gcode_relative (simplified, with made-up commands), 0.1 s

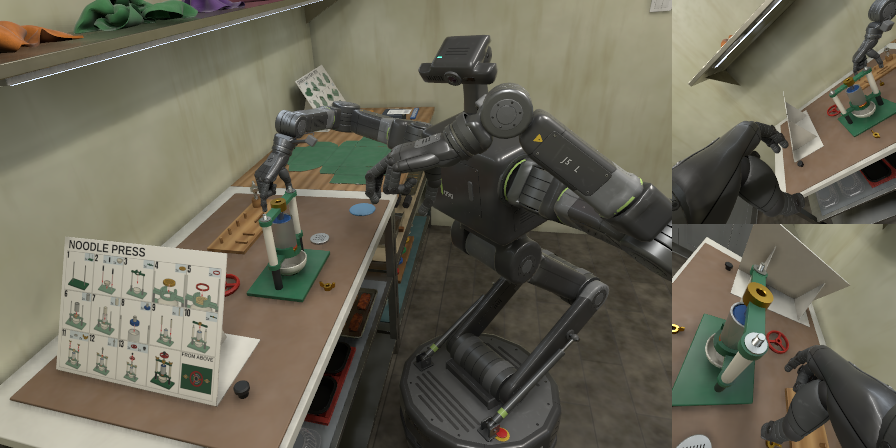R 476 -338 174, -1 0 -100, 95 31 -1, 54, tips 15 -1 124, 15 93 125, 6 44 74, -10 41 66, -21 39 59. L 440 235 384, 22 -20 -95, -71 64 -30, 66, tips 15 -6 124, 24 -87 125, 7 -88 125, -10 -41 66, -21 -39 60. Base. Camera 830 823 736, -36 -80 -48, -88 46 -10

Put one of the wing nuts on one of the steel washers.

T1 G91 G1 X1.6 Y-15.6 Z-17.7 A0.0 B0.1 C3.8 S37.3
T1 M100 (thumb) 0.1 3.5 0.1
T1 M100 (index) 0.1 -4.1 0.1
